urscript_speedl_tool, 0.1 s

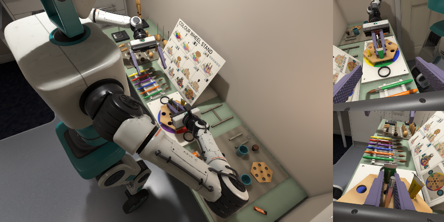R 41 721 553, -42 41 81, 89 0 46, 22. L -60 622 699, 34 47 -81, -92 0 -39, 128. Base. Camera 787, 2 82 58, 100 -2 0

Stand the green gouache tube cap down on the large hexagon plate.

speedl(in_tool([0.000, 0.000, 0.000, 0.00, 0.00, 0.00]), a=5) # right
rq_move(181) # right
speedl(in_tool([0.000, 0.000, 0.000, 0.00, 0.00, 0.00]), a=5) # left
rq_move(0) # left
set_base([0.000, 0.000, 0.00])
